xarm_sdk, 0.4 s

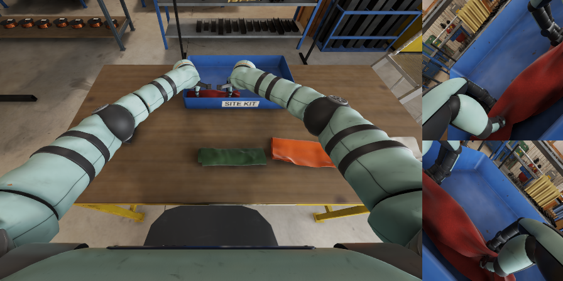R 669 -84 33, 2 4 -100, 100 6 2, 2, tips 13 30 105, 19 44 106, 3 46 104. L 673 62 32, 1 -4 -100, -100 5 -2, 3, tips 13 -30 103, 18 -46 104, 3 -45 104. Base. Head 0 55. Camera 100 0 559, 52 0 -86, 0 -100 0
right.set_servo_cartesian([669.2, -83.5, 32.7, 178.8, -2.0, 93.3])
right.set_gripper_position(25)
right.move_thumb(12.7, 30.2, 104.6)
right.move_index(18.6, 44.0, 105.5)
right.move_middle(3.3, 46.4, 103.9)
left.set_servo_cartesian([672.7, 61.6, 32.3, -179.1, -2.0, -92.8])
left.set_gripper_position(28)
left.move_thumb(13.0, -30.3, 103.3)
left.move_index(18.1, -45.7, 104.5)
left.move_middle(3.0, -45.3, 104.3)
base.move(0.0, 0.0, 0.0)
head.move(0.0, 55.0)

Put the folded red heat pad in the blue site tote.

right.set_servo_cartesian([669.1, -84.2, 27.6, 178.8, -1.8, 93.3])
right.set_gripper_position(1)
right.move_thumb(14.1, 48.8, 97.4)
right.move_index(17.1, 32.2, 100.6)
right.move_middle(3.5, 43.5, 102.8)
left.set_servo_cartesian([672.7, 60.8, 28.4, -179.0, -2.0, -92.8])
left.set_gripper_position(0)
left.move_thumb(14.1, -43.4, 98.5)
left.move_index(17.1, -36.7, 100.7)
left.move_middle(3.5, -42.7, 103.1)
base.move(0.1, -0.2, 0.0)
